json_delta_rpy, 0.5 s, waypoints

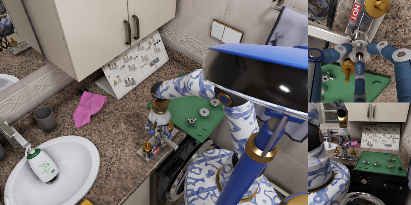R 353 232 101, 0 0 -100, 90 43 0, 28, tips 0 -22 146, 19 11 146, -19 11 146. Base. Camera -260 428 1071, 61 -17 -77, -26 -97 1

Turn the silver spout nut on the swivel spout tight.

{"arm": {"position": {"x": -0.5, "y": 0.0, "z": 1.5}, "rotation": {"roll": -0.1, "pitch": 0.0, "yaw": -58.6}, "grip": 0.09, "thumb": {"thumb_x": 0.0, "thumb_y": 32.0, "thumb_z": -20.0}, "index": {"index_x": -40.0, "index_y": -21.0, "index_z": -33.0}, "middle": {"middle_x": 38.2, "middle_y": -23.7, "middle_z": -33.0}}, "base": {"forward": 0.4, "left": -0.2, "turn_left": 0.0}}
